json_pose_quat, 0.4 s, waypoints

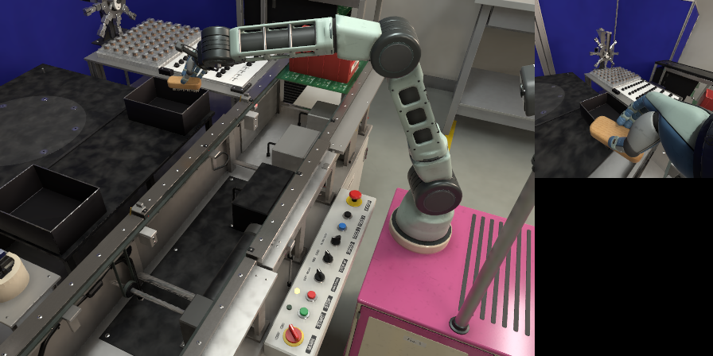R 988 77 1080, 51 16 -84, 42 -90 9, 22, tips 15 21 104, 17 53 105, 3 57 105, -10 56 102, -24 53 92. Camera 307 1012 1687, 31 -69 -66, -91 -42 1
{"arm": {"position": [0.988, 0.077, 1.080], "rotation": [0.018, -0.935, -0.218, -0.279], "gripper": 0.022, "thumb": [0.015, 0.021, 0.104], "index": [0.017, 0.053, 0.105], "middle": [0.003, 0.057, 0.105], "ring": [-0.010, 0.056, 0.102], "little": [-0.024, 0.053, 0.092]}}

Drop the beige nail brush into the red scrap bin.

{"arm": {"position": [0.948, -0.016, 1.097], "rotation": [-0.001, -0.946, -0.177, -0.272], "gripper": 0.007, "thumb": [0.014, 0.039, 0.099], "index": [0.017, 0.044, 0.102], "middle": [0.003, 0.052, 0.103], "ring": [-0.010, 0.054, 0.101], "little": [-0.023, 0.052, 0.092]}}
